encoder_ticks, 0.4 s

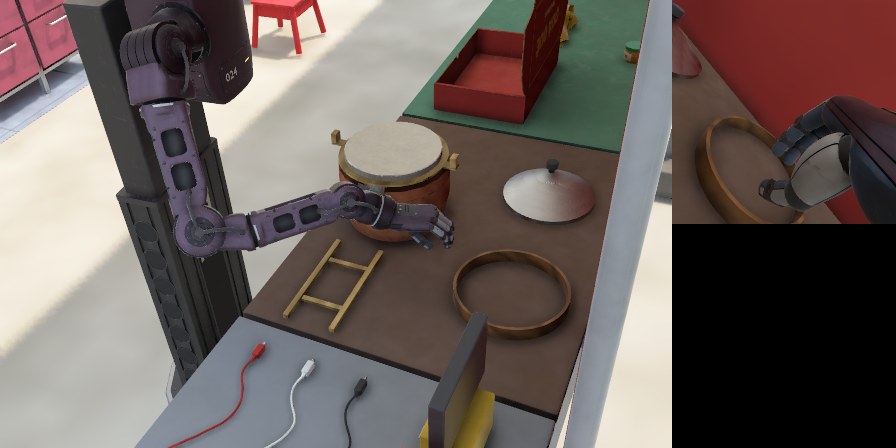R joints 18 30 -41 100 5 -37 34, 538 -77 121, 40 16 -90, 84 31 43, 23, tips 12 21 105, 17 57 106, 3 57 105, -10 57 102, -23 59 92. Torso joints 789. Base. Camera 824 -1084 1015, -34 70 -63, 92 37 -9
2258,2391,1586,3184,2106,1631,2433,23,12,21,105,17,57,106,3,57,105,-10,57,102,-23,59,92,789,0,0,2048

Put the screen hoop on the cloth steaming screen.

2285,2309,1598,2966,2060,1753,2429,23,12,22,105,17,56,106,3,57,105,-10,58,102,-24,59,92,789,0,0,2048
